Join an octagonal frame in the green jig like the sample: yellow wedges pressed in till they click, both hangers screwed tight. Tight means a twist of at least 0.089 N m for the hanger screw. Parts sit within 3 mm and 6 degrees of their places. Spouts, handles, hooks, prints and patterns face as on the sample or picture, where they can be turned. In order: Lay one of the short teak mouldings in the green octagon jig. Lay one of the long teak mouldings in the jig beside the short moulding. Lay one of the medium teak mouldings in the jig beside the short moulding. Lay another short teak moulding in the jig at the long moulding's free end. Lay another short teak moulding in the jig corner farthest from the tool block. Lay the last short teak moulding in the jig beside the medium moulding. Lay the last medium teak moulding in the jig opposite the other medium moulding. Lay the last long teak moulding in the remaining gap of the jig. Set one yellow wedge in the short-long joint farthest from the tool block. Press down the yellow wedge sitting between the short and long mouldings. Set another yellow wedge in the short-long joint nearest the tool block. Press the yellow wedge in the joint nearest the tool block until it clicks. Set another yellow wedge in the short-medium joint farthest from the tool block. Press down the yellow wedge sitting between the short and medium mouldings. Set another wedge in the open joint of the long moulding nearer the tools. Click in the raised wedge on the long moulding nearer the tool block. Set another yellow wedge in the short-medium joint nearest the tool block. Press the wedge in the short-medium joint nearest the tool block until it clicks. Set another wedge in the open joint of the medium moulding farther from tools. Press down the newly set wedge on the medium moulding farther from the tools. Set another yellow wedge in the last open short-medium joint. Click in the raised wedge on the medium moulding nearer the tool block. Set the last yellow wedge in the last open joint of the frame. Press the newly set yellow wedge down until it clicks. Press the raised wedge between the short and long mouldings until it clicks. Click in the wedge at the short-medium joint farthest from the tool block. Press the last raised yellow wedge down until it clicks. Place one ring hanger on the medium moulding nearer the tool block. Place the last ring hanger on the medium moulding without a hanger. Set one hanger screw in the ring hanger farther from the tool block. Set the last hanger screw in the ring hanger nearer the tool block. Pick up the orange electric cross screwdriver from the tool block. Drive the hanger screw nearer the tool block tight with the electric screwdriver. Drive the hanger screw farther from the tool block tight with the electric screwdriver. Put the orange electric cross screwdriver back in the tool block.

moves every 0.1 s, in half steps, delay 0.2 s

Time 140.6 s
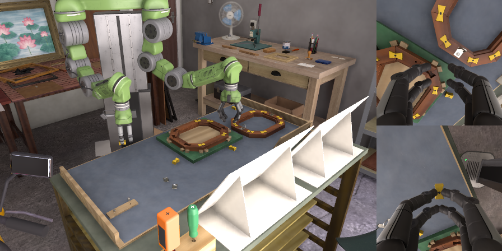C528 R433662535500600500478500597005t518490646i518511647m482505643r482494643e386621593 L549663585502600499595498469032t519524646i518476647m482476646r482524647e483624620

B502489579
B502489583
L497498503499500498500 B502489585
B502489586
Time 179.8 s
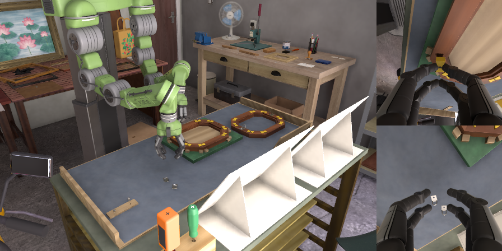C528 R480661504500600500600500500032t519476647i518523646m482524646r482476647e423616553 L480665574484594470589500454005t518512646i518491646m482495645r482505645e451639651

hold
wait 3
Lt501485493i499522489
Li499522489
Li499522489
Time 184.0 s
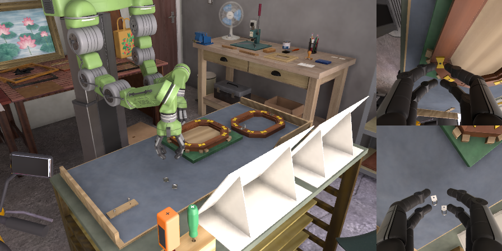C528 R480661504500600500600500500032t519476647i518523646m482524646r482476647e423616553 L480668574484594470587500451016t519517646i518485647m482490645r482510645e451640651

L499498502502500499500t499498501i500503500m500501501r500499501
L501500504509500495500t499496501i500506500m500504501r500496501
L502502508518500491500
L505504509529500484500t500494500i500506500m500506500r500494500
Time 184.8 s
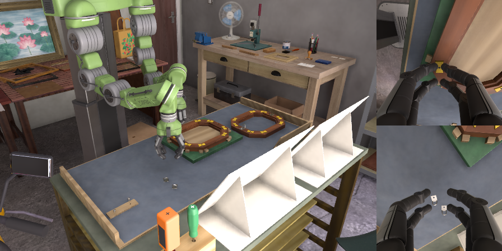C528 R480661504500600500600500500032t519476647i518523646m482524646r482476647e423616553 L481669576493599488587500451003t518509647i518490647m482491647r482509647e451636646

L501506504t500478487i500530481m500531480r500469480
L499512504t500475485i500535477m500536476r500464476
L499518504t500482490i500526485m500526484r500474484
L499522502t500490495i500516492m500516491r500484491
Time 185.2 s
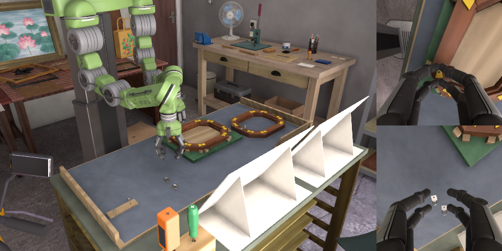C528 R480661504500600500600500500032t519476647i518523646m482524646r482476647e423616553 L482670577500600501587500451000t518505646i518494646m482495646r482505646e451632643

L499530502t500480488i500530481m500531480r500470480
L499536502t500469477i500543464m500543463r500457463
L499540504i500544463m500544462r500456462
Lt500469477m500544463r500456463
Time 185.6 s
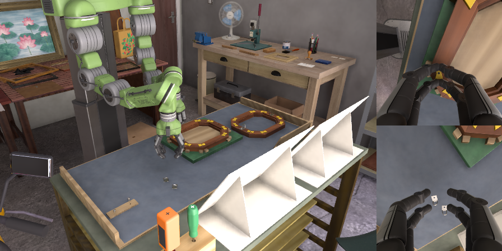C528 R479660504500600500600500500032t519476647i518523646m482524646r482476647e423616553 L482671576501600499587499452000t518504646i518495645m482495645r482505646e451633643

Li500544464m500544464
Lt500469478
hold
L497532505i500543465r500457464
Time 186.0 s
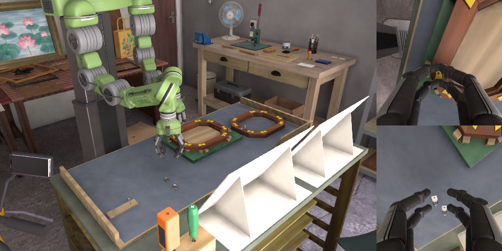C528 R479660504500600500600500500032t519476647i518523646m482524646r482476647e423616553 L482671576501600499588498452000t518504645i518495645m482496645r482504645e451634643

L499508504502500501500t500479486i500533477m500533477r500467477
L499478504500502500500t500499497i500508495m500508495r500492495
L507454509498508499500t500513501i500489501m500488501r500512501
L517438518498514499500t500514502i500486502m500486502r500514502
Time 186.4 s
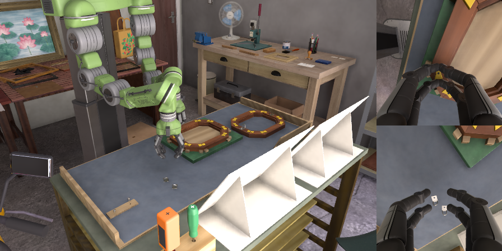C528 R479661504500600500600500500032t519476647i518523646m482524646r482476647e423616553 L482671577501600500587499452000t518504645i518495645m482496645r482504645e451633643

L531456537500528500500m500487502r500513502
L549476551502540501500
L569492562502554501500
L581496569502564499500
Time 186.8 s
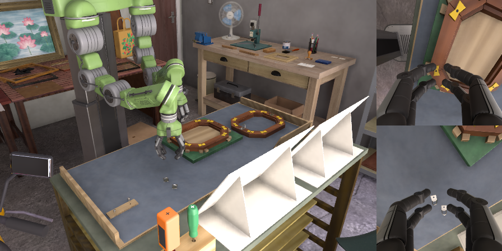C528 R480661503500600500600500500032t519476647i518523646m482524646r482476647e423616553 L486662579502600499582498443017t518517646i518484646m482484646r482516646e452627645

L579500569502564499500
L569502562502556499500
L550504546502542499500
L534508532500528500500
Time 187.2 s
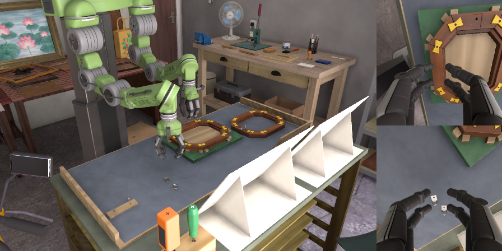C528 R480661504500600500600500500032t519476647i518523646m482524646r482476647e423616553 L501661593500600499552499414021t518519647i518482647m482481647r482519647e455623650

L515512519500516500500
L505516509
hold
hold
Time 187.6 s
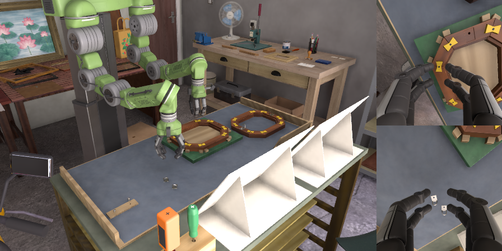C528 R480661504500600500600500500032t519476647i518523646m482524646r482476647e423616553 L509663600499600500531500405021t518519647i518482647m482481647r482519647e456622652

hold
L498500501
hold
hold
L499508502t500496500i500503500m500503500r500497500
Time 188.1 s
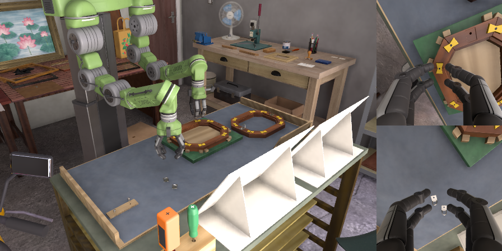C528 R480661504500600500600500500032t519476647i518523646m482524646r482476647e423616553 L509664600500600500531500405021t518519647i518482647m482481647r482519647e456623652

L498518501t500494500i500506500m500505500r500494500
L500524500499502498500m500505500
L500522500t500494500i500506500m500506500r500494500
L499518502t500494500i500506500m500506500r500494500
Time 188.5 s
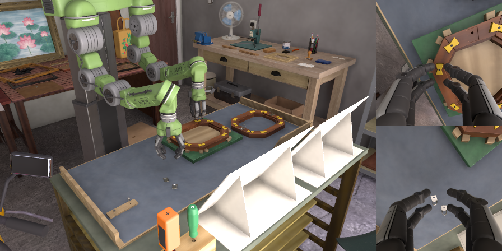C528 R480661504500600500600500500032t519476647i518523646m482524646r482476647e423616553 L509667600500600500531500405014t518515647i518485647m482484647r482516647e456624652

L497512503t500494500i500506500m500506500r500494500
L498512501t500494500i500506500m500506500r500494500
L498518501t500495500i500506500m500506500r500494500
L499522502t500496498i500506498m500505498r500495498
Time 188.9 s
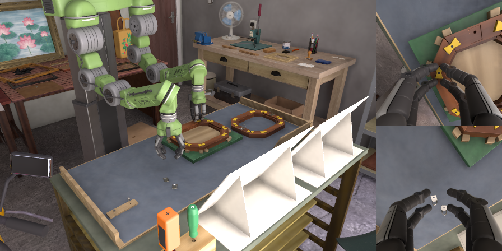C528 R480661504500600500600500500032t519476647i518523646m482524646r482476647e423616553 L509670600500600500530500405001t518508647i518491647m482490647r482509647e456626652

L499530504t500484492i500523488m500521489r500479489
L499536504502500501500t500472481i500538472m500537474r500463473
L497538505t500465475i500546461m500544464r500456463
hold
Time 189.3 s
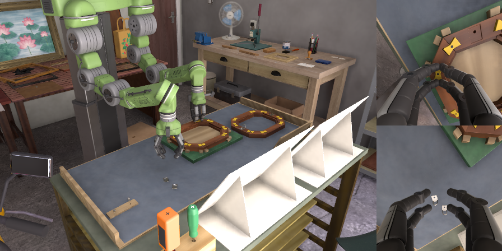C528 R479660504500600500600500500032t519476647i518523646m482524646r482476647e423616553 L509671599501600499530498405000t518505646i518495646m482495645r482505645e456627652

L496536509t500467476i500545462m500543466r500457465
Lr500457466
hold
hold
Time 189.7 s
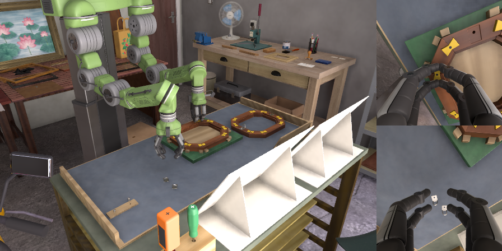C528 R479661504500600500600500500032t519476647i518523646m482524646r482476647e423616553 L510671599501600499530498405000t518504646i518495646m482495644r482504644e456627652

hold
hold
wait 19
L494520508
L494506508
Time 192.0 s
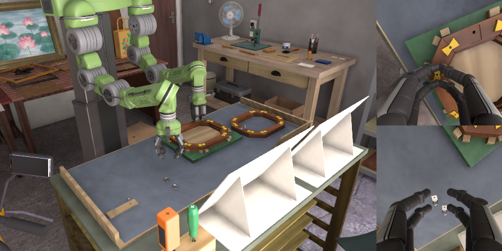C528 R479661504500600500600500500032t519476647i518523646m482524646r482476647e423616553 L510671599501600499530498405000t518504646i518495646m482495644r482504644e456627652

L495492505
L495484505r500457465
L495484505m500543465r500457464
L495494505m500543464
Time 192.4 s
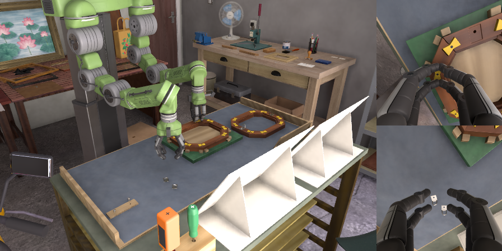C528 R480661503500600500600500500032t519476647i518523646m482524646r482476647e423616553 L509671599500600500530500405000t518504646i518495646m482495645r482504645e456627652

L497502503
L500508500
L501514502
L497520505
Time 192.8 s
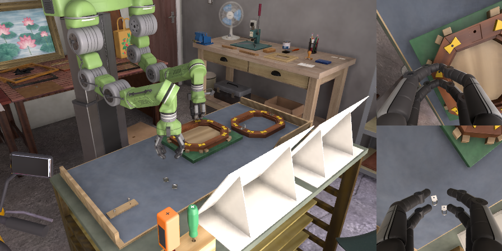C528 R480661504500600500600500500032t519476647i518523646m482524646r482476647e423616553 L509669600500600500530500405000t518504646i518495646m482495645r482504645e456626652

L493522506t500470478i500542466m500540468r500460467
L490530509t500468476i500544462m500542464r500457464
L490536509i500545462m500543464
L491540511
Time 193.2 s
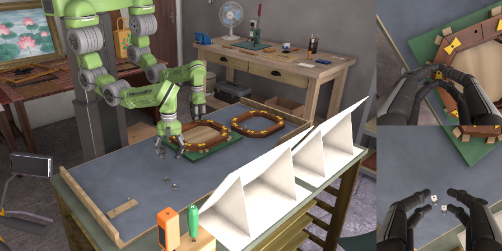C528 R480661504500600500600500500032t519476647i518523646m482524646r482476647e423616553 L509671599501600500530499405000t518504646i518495646m482495645r482504645e455627653

L491540511
hold
hold
L495510505503500503500t500468477i500544464m500542466r500457465
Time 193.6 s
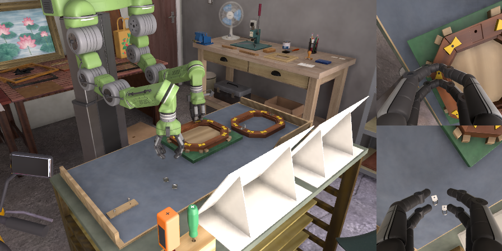C528 R479661504500600500600500500032t519476647i518523646m482524646r482476647e423616553 L509671600503600499530498405000t518504645i518495645m482495645r482504645e455628653

L499480502500502500500t500478485i500534476m500532477r500468477
L508458500499510498500t500498496i500509493m500508494r500492494
L516446500499522498500t500513501i500489500m500488501r500512501
L527462501502542501500t500514501i500486501m500486501r500514501
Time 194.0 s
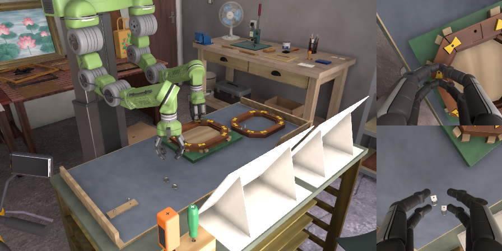C528 R480661504500600500600500500032t519476647i518523646m482524646r482476647e423616553 L509669600503600499529498404000t518504645i518495646m482495645r482504645e454627653

L541478497502560501500m500487502r500513502
L553492496502574501500
L557498495501576504500m500497501
L547502497501564502500
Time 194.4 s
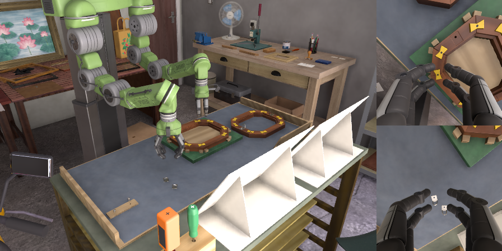C528 R479661504500600500600500500032t519476647i518523646m482524646r482476647e423616553 L516662599502600499497499400019t518518646i518483646m482483646r482517646e459621650

L531502500500544500500
L513508503500524500500
L502508501
L497508503499502498500
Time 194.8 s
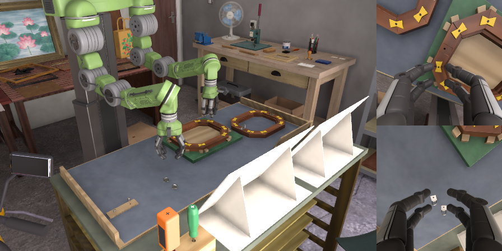C528 R480661504500600500600500500032t519476647i518523646m482524646r482476647e423616553 L525663598500600500458500409021t518519646i518482646m482481647r482519646e466616647

hold
hold
hold
hold
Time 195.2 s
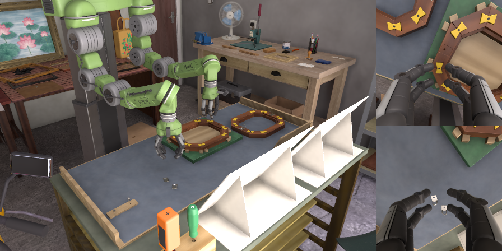C528 R480661504500600500600500500032t519476647i518523646m482524646r482476647e423616553 L525664598501600500456500410021t518519646i518482646m482481647r482519646e466617647

hold
L499508502t500496500i500504500m500505500r500496500
L499518502500502500500
L496526501t500496500i500504500m500505500r500496500
L496524501501502502500t500496500i500504500m500505500r500496500
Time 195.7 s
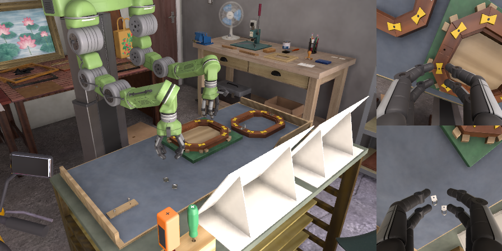C528 R480661504500600500600500500032t519476647i518523646m482524646r482476647e423616553 L525665598501600500456500410020t518518646i518482646m482481647r482518646e466617647

L499518502t500496500i500504500m500505500r500496500
L499512502t500496500i500504500m500505500r500496500
L497512503t500496500i500505500m500505500r500496500
L495516504t500496500i500505500m500505500r500496500
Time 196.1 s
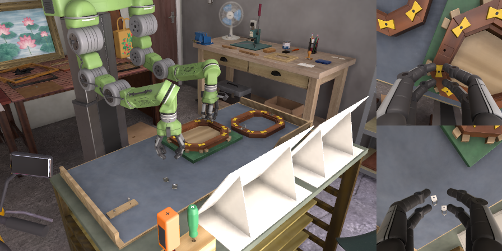C528 R480661504500600500600500500032t519476647i518523646m482524646r482476647e423616553 L525669598499600500455500411010t518513646i518487646m482487647r482513646e466619647

L493522506t500496500i500505500m500505500r500496500
L491530507t500496500i500500501m500503501r500500499
L489536507t500494497i500509496m500506497r500490495
L490540509t500481489i500528484m500522486r500471484
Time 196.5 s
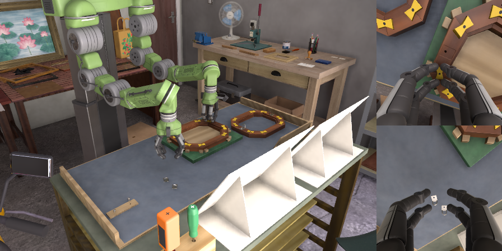C528 R479661504500600500600500500032t519476647i518523646m482524646r482476647e423616553 L525671598500600500455500411002t518509647i518490647m482495645r482511647e465620647

L490540509t500472481i500542469m500535472r500457470
L492538510503500503500t500471479i500542466m500537468r500455465
Li500541467m500537470r500456467
Lt500504503i500498503m500494505r500504503
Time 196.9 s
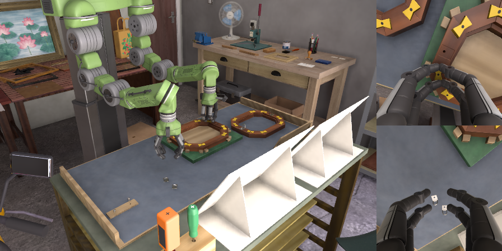C528 R479661504500600500600500500032t519476647i518523646m482524646r482476647e423616553 L524672598501600499455499411000t518504644i518494644m482500642r482509644e465621647

Lt500502503i500500503m500496505
Lt500501503
Li500502502
Lt500491495i500514493m500509496r500485494
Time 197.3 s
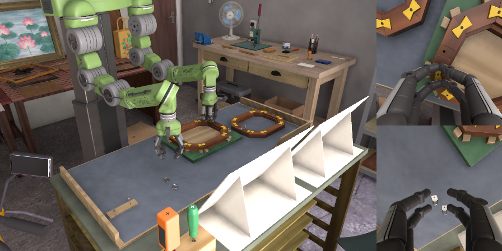C528 R479661504500600500600500500032t519476647i518523646m482524646r482476647e423616553 L524671598502600498455499411000t519505645i518494645m482499643r482510645e465621647

Lt500478486i500532479m500526483r500467481
Lt500467476i500544462m500538467r500454465
Li500543464m500537468r500455466
Lt500469478i500542465m500536470r500456468
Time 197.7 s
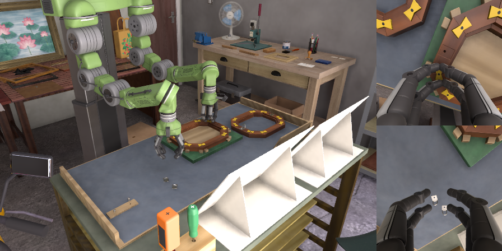C528 R479661504500600500600500500032t519476647i518523646m482524646r482476647e423616553 L524671598502600498455499411000t519505645i518495645m482501643r482511645e465621647

L494526510t500473482i500538471m500531476r500460474
L500508506t500476486i500534477m500527482r500464479
L501492504t500480489i500529482m500522486r500469484
L501482504t500484491i500524486m500518490r500474487
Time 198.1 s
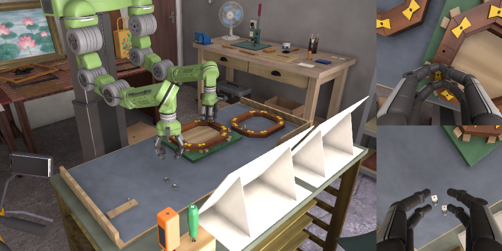C528 R479661504500600500600500500032t519476647i518523646m482524646r482476647e423616553 L524672598501600499455499411000t519504645i518495645m482502642r482511644e465621647

L499478504t500484491i500524486r500475487
Lt500483490i500525485m500520488r500474485
L497498503t500482490i500526485m500521487r500472485
Lt500481489i500527483m500522485r500471483
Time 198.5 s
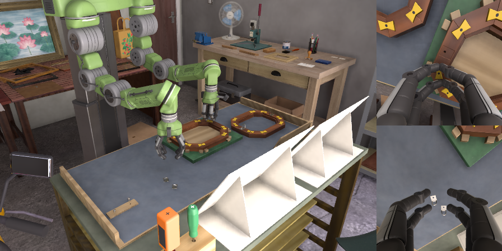C528 R480661504500600500600500500032t519476647i518523646m482524646r482476647e423616553 L525669598500600500455500411000t519505645i518495645m482501643r482510646e466619647

L500506500t500480489i500529483m500523485r500470483
L500506500t500479488i500530481m500524484r500469482
L499510502t500482489i500527483m500521486r500473484
L495514504t500489494i500517491m500512493r500482491
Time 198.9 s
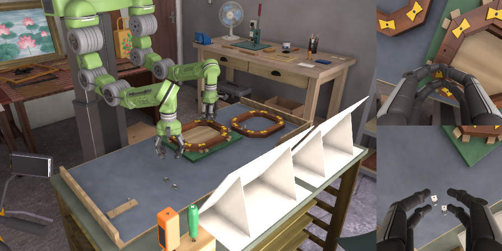C528 R480661504500600500600500500032t519476647i518523646m482524646r482476647e423616553 L525669598500600500455500411000t519504645i518495645m482501643r482510646e466619647

L493520506t500496497i500507496m500502498r500492496
L493524506t500501499i500501499m500496501r500499499
L492530508t500488493i500519489m500514491r500481490
L492534508t500476485i500534476m500530478r500466477
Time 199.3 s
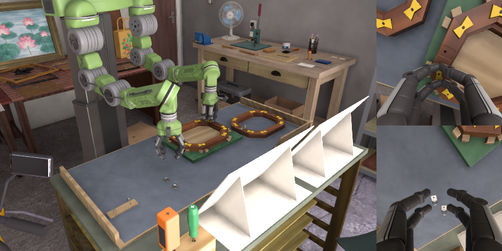C528 R480661504500600500600500500032t519476647i518523646m482524646r482476647e423616553 L524671598500600500455500411000t519505645i518494645m482499644r482510646e465620647

L492536508t500475484i500535475m500531477r500464476
Lt500475485i500536475m500531478
Lt500475484i500537474m500532477r500463476
Lt500474483i500538473m500532476r500462475
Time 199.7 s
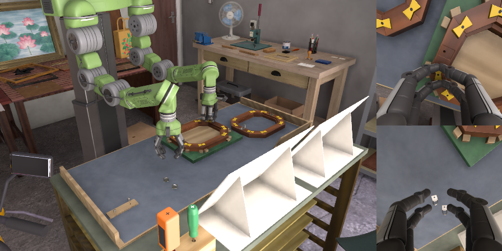C528 R479661504500600500600500500032t519476647i518523646m482524646r482476647e423616553 L524672598502600499455500411000t519504644i518495644m482500642r482509644e465621647

Lt500473483i500539472m500533475r500461474
L496524507t500476485i500536476m500530479r500464478
L499506504t500488494i500520489m500515492r500478490
L501490504t500504501i500499500m500494502r500497500
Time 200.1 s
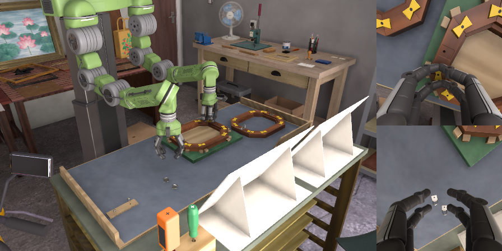C528 R479661504500600500600500500032t519476647i518523646m482524646r482476647e423616553 L524672598502600498454499411000t519504644i518495644m482500642r482509644e465621647

L501480504t500510502i500491502m500486504r500505502
L501476502m500487504
L496482501i500493502
L496490501
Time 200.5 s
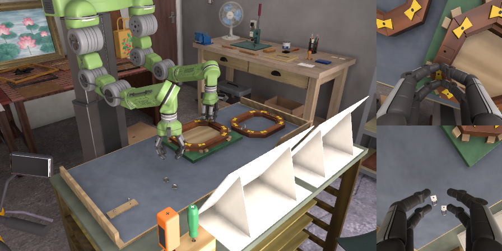C528 R480661504500600500600500500032t519476647i518523646m482524646r482476647e423616553 L525670598500600500455500411000t519508645i518493645m482495644r482510645e466620647

hold
hold
L501500502
hold
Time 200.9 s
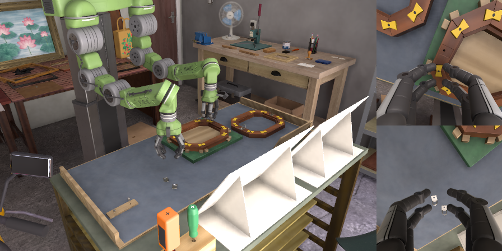C528 R479661504500600500600500500032t519476647i518523646m482524646r482476647e423616553 L524668598500600500455500411012t519514646i518486646m482486647r482514646e466619647

hold
hold
L497502503t500496500i500505500m500505500r500496500
L497504503
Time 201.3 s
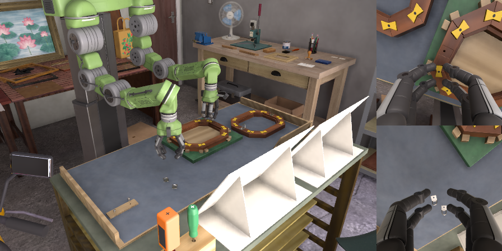C528 R480661504500600500600500500032t519476647i518523646m482524646r482476647e423616553 L525668598500600500455500411012t519514646i518486647m482486647r482514646e466619647

L497506503i500505500m500505500
L499506502t500496501i500505500m500505500r500496501
L499506504t500496501i500505500m500505500r500496501
Lt500496500i500505500m500505500r500495500
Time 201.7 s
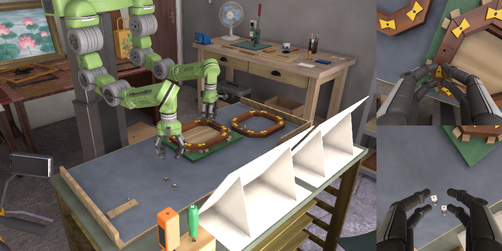C528 R480661504500600500600500500032t519476647i518523646m482524646r482476647e423616553 L524669598500600500455500411003t519510646i518491647m482491647r482510646e466619647

L499502502t500498499i500502499m500502499r500497499
L499502502t500489495i500515493m500515493r500485493
L499504502t500485493i500521489m500521489r500479489
L497508503t500493497i500511495m500511495r500489495
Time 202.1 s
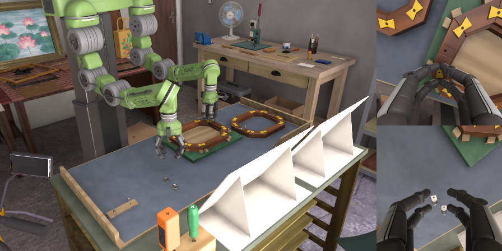C528 R480661504500600500600500500032t519476647i518523646m482524646r482476647e423616553 L524670599500600500455500411000t519507647i518494647m482494647r482508647e465619647

L495512504t500497499i500505498m500505498r500495498
L493518504t500491496i500513494m500513494r500487494
L491526507t500478487i500531480m500530480r500469480
L492534508501502502500t499468477i500544463m500543463r500456464
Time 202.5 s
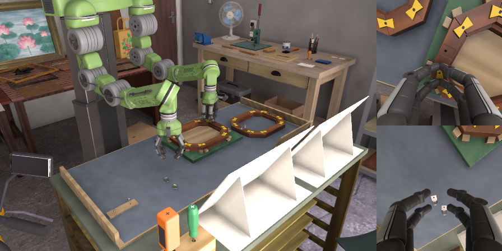C528 R480661504500600500600500500032t519476647i518523646m482524646r482476647e423616553 L524670599501600500455500411000t519506646i518495646m482495646r482506646e465620647

L490542509t499467476i500545461m500544461r500455462
L491546511i500544462m500544462r500456463
Li500544463m500543464r500456464
hold
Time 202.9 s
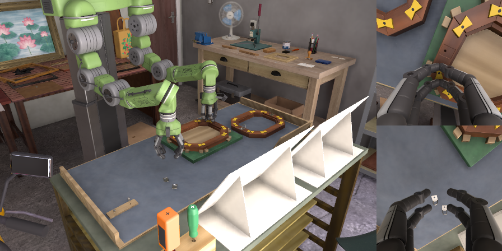C528 R479661504500600500600500500032t519476647i518523646m482524646r482476647e423616553 L524671599502600498454500411000t519504645i518495645m482496645r482505645e464621648

hold
L493510506502500501500t500472480i500541468m500540469r500460469
L497478503500498500500t500486491i500524485m500523486r500476486
L501454498498490501500t500503500i500500499m500499499r500500499
L505440495498478499500t500510501i500490501m500489501r500509501
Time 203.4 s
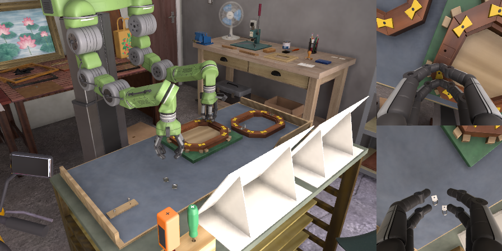C528 R479661504500600500600500500032t519476647i518523646m482524646r482476647e423616553 L524671599502600499454500411000t519504645i518495645m482496645r482505645e464621648

L506458492500458500500m500490501
L510478485501436502500
L519494478499416502500
L526500472499400502500
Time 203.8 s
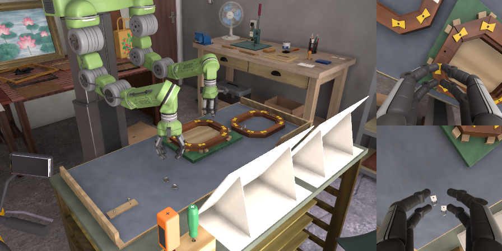C528 R480661504500600500600500500032t519476647i518523646m482524646r482476647e423616553 L525662598502600498469499405007t519512646i518489646m482489646r482511646e465618647

L527500472499390502500
L527498470499386502500
L526498472498386501500
L526498472500386500500
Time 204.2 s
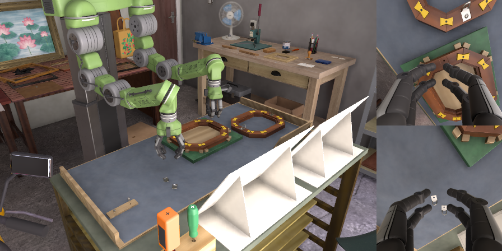C528 R480661504500600500600500500032t519476647i518523646m482524646r482476647e423616553 L530662592501600499535499406013t519514646i518485646m482486646r482514646e472619641

L526498472500386500500
L525498470501390502500
L522500475498400501500
L519500478498414501500
